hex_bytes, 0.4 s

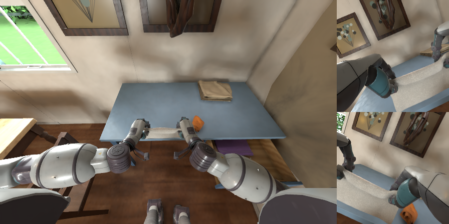R 66 580 354, -21 85 48, -1 -49 87, 11, tips 20 44 154, 29 69 156, 6 82 153. L -127 578 352, 20 84 50, 1 51 -86, 8, tips 23 -42 153, 30 -69 154, 6 -70 153. Base. Head 0 50. Camera 1544, 0 77 64, 100 0 0

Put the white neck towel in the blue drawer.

800800800800800800FFF800800800800800800800800800800800800800800800FF880080080080080080080080080080180078C800800
